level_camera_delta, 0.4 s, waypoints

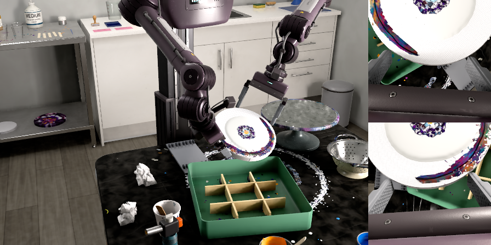R 85 568 1136, 34 73 59, 42 44 -79, 110. L 216 541 1263, -42 90 -13, -86 -35 37, 110. Base. Camera 819, -1 41 91, 100 2 0

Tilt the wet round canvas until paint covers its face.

R505490502498493509500 L490504496495495513499 B500500500
